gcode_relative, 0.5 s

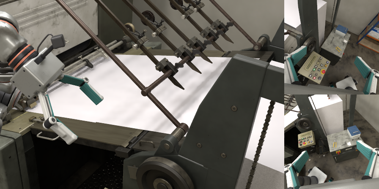R 373 -358 1449, 62 54 -57, 64 -77 -3, 144. L 425 302 1448, 66 -35 -66, -46 -89 0, 144. Camera 368 -363 1938, 22 82 -53, 97 -22 5

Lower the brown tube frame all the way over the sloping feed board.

T2 G91 G1 X5.8 Y39.0 Z9.3 A3.5 B2.1 C-1.0 S93.5
